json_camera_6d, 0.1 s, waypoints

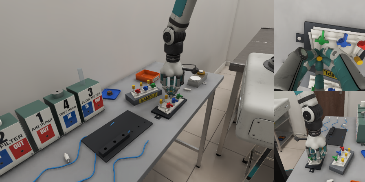R 161 -1 802, 5 87 49, -99 9 -5, 11, tips 0 -13 147, 12 -4 148, 8 11 147, -8 11 147, -13 -4 147. Camera 452, -5 -87 -49
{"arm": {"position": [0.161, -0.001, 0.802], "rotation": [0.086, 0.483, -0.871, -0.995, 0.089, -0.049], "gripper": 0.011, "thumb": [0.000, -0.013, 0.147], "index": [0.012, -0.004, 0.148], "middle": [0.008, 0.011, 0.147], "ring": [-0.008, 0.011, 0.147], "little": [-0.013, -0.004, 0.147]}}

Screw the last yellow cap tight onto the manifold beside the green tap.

{"arm": {"position": [0.160, 0.000, 0.802], "rotation": [-0.140, 0.490, -0.861, -0.989, -0.021, 0.149], "gripper": 0.000, "thumb": [0.000, -0.009, 0.145], "index": [0.007, -0.002, 0.145], "middle": [0.004, 0.006, 0.144], "ring": [-0.006, 0.008, 0.145], "little": [-0.009, -0.003, 0.144]}}
